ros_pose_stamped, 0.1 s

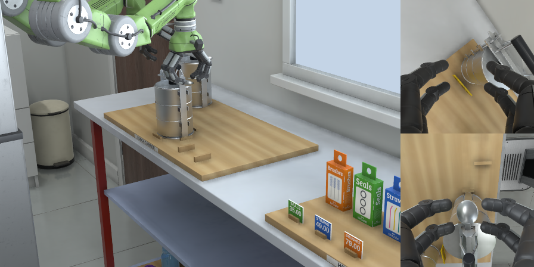R 443 -14 196, 0 1 -100, -100 1 0, 36, tips 18 -26 131, 18 26 130, -18 26 131, -18 -26 131. L 552 357 208, 54 18 -82, 70 -64 32, 53, tips 19 34 147, 18 -34 147, -18 -34 147, -18 35 147. Base. Camera -409 -1628 678, 45 83 -33, 87 -49 -4
right_pose: {position: {x: 0.4431, y: -0.0142, z: 0.1957}, orientation: {x: -0.703, y: 0.711, z: 0.001, w: 0.005}}
right_gripper: {position: 0.0357}
right_thumb: {thumb_x: 0.0183, thumb_y: -0.0259, thumb_z: 0.1309}
right_index: {index_x: 0.0184, index_y: 0.0258, index_z: 0.1304}
right_middle: {middle_x: -0.0184, middle_y: 0.0259, middle_z: 0.1308}
right_ring: {ring_x: -0.0184, ring_y: -0.0259, ring_z: 0.1308}
left_pose: {position: {x: 0.5516, y: 0.3574, z: 0.2079}, orientation: {x: 0.855, y: 0.424, z: 0.295, w: 0.041}}
left_gripper: {position: 0.0525}
left_thumb: {thumb_x: 0.0188, thumb_y: 0.0341, thumb_z: 0.1466}
left_index: {index_x: 0.0184, index_y: -0.0345, index_z: 0.1471}
left_middle: {middle_x: -0.0184, middle_y: -0.0342, middle_z: 0.1468}
left_ring: {ring_x: -0.0184, ring_y: 0.0346, ring_z: 0.1471}
base: {forward: 0.0000, left: 0.0000, turn_left: 0.000}

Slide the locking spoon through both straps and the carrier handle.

right_pose: {position: {x: 0.4428, y: -0.0330, z: 0.2291}, orientation: {x: -0.702, y: 0.711, z: -0.010, w: 0.035}}
right_gripper: {position: 0.0363}
right_thumb: {thumb_x: 0.0183, thumb_y: -0.0265, thumb_z: 0.1312}
right_index: {index_x: 0.0184, index_y: 0.0259, index_z: 0.1303}
right_middle: {middle_x: -0.0184, middle_y: 0.0260, middle_z: 0.1307}
right_ring: {ring_x: -0.0184, ring_y: -0.0256, ring_z: 0.1307}
left_pose: {position: {x: 0.5517, y: 0.3575, z: 0.2080}, orientation: {x: 0.855, y: 0.424, z: 0.295, w: 0.041}}
left_gripper: {position: 0.0521}
left_thumb: {thumb_x: 0.0188, thumb_y: 0.0345, thumb_z: 0.1466}
left_index: {index_x: 0.0184, index_y: -0.0342, index_z: 0.1470}
left_middle: {middle_x: -0.0184, middle_y: -0.0339, middle_z: 0.1467}
left_ring: {ring_x: -0.0184, ring_y: 0.0350, ring_z: 0.1471}
